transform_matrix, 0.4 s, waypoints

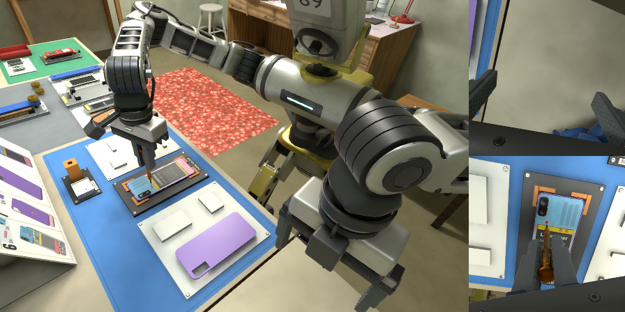R 455 -166 96, 1 0 -100, 27 -96 0, 13. L 450 250 177, 0 0 -100, 0 100 0, 110. Base. Camera 661 275 523, -56 -49 -66, -68 73 4
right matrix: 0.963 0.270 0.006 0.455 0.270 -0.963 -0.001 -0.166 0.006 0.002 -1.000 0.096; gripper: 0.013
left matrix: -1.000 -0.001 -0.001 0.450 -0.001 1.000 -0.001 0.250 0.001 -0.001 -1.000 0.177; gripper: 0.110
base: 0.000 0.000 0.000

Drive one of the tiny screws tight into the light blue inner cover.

right matrix: 0.812 -0.584 -0.001 0.456 -0.584 -0.812 0.001 -0.164 -0.002 0.000 -1.000 0.094; gripper: 0.000
left matrix: -1.000 -0.001 -0.001 0.450 -0.001 1.000 0.000 0.250 0.001 0.000 -1.000 0.177
